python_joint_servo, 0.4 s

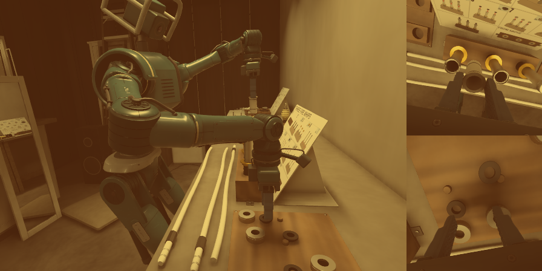R joints 58 60 -72 100 -107 82 38, 443 -314 64, 0 1 -100, 1 -100 -1, 54. L joints 114 30 -97 100 -69 92 70, 429 91 322, 1 0 -100, 0 -100 0, 33. Torso joints 416. Base. Camera 394 -874 388, -18 96 -23, 98 16 -7
right.servo_j([1.005, 1.043, -1.253, 1.744, -1.868, 1.433, 0.665])
right.gripper.move(0.054)
left.servo_j([1.989, 0.517, -1.689, 1.751, -1.205, 1.597, 1.220])
left.gripper.move(0.033)
torso.move(0.416)
base.move(0.000, 0.000, 0.000)

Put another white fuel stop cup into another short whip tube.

left.servo_j([1.999, 0.366, -1.654, 1.826, -1.171, 1.542, 1.441])
left.gripper.move(0.000)
